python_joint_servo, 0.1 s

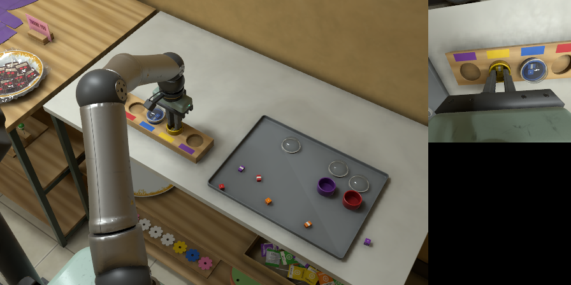R joints -46 48 -29 85 26 54 12, 567 274 56, 0 -1 -100, 4 100 -1, 16. Torso joints 488. Base. Camera -213 -367 1181, 54 34 -77, 55 -84 1
arm.servo_j([-0.804, 0.843, -0.502, 1.484, 0.457, 0.939, 0.209])
arm.gripper.move(0.016)
torso.move(0.488)
base.move(0.000, 0.000, 0.000)

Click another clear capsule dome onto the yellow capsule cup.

arm.servo_j([-0.779, 0.815, -0.503, 1.487, 0.440, 0.959, 0.175])
